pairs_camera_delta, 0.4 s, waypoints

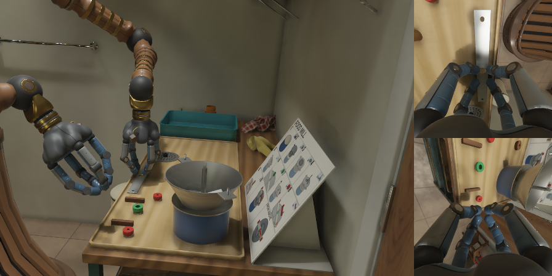R -268 117 887, 57 79 22, 57 -19 -80, 16, tips 0 -17 178, 18 0 179, 0 18 179, -17 1 179. L -231 105 1236, -6 95 31, -75 16 -64, 30, tips 0 25 179, 24 1 179, 0 -25 179, -25 0 179. Base. Camera 1337, 6 -95 -31

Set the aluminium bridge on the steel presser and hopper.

R: position x=+0 y=+0 z=+0 rotation rx=-0.1 ry=+0.0 rz=+0.0 grip=+1 thumb thumb_x=+0 thumb_y=+0 thumb_z=+0 middle middle_x=+0 middle_y=+0 middle_z=+0 ring ring_x=-2 ring_y=+1 ring_z=+2 | L: position x=+0 y=+1 z=-2 grip=+1 thumb thumb_x=+0 thumb_y=+0 thumb_z=+0 index index_x=+0 index_y=+0 index_z=+0 middle middle_x=+0 middle_y=+0 middle_z=+0 ring ring_x=+0 ring_y=+0 ring_z=+0 | base forward=+0 left=+0 turn_left=+0.0
